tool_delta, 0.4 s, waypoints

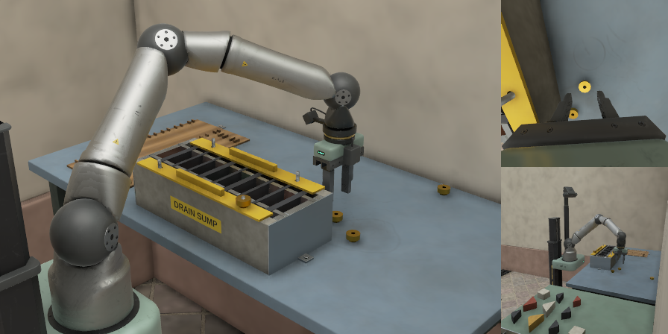R 173 710 1410, 0 100 0, 71 0 70, 48. Base. Camera 777, -1 42 91, 100 2 0

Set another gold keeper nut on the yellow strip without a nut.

R501500557499501500500 B500500500
